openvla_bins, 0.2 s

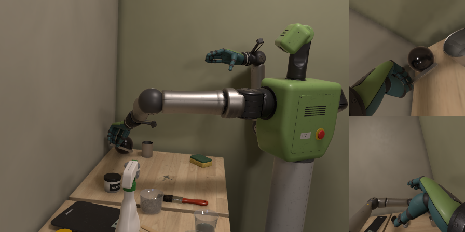R 199 -237 1588, -58 52 -63, -79 -55 28, 96, tips 15 -12 123, 21 106 124, 4 106 125, -13 107 122, -28 104 102. L -275 132 1715, -43 89 16, 46 37 -81, 5, tips 16 -35 124, 22 -56 125, 4 -55 125, -12 -53 121, -28 -53 110. Camera 607, 6 -97 -23

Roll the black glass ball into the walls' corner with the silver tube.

128 128 128 128 128 128 255 128 128 128 128 128 128 128 128 128 128 128 128 128 128 128 132 128 121 128 128 128 0 128 128 128 128 128 128 128 128 128 128 128 128 128 128 128
